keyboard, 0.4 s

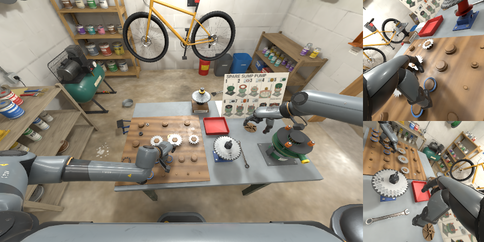R 357 499 377, 1 100 0, -80 1 61, 50, tips 16 1 124, 28 91 125, 6 44 75, -13 40 66. L -71 658 298, -1 100 0, -45 0 -89, 30, tips 17 -14 109, 27 -78 110, 6 -44 75, -13 -40 67. Base. Head 0 50. Camera 707, 0 77 64, 100 0 0

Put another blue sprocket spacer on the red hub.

R> x1 L> f21 w1
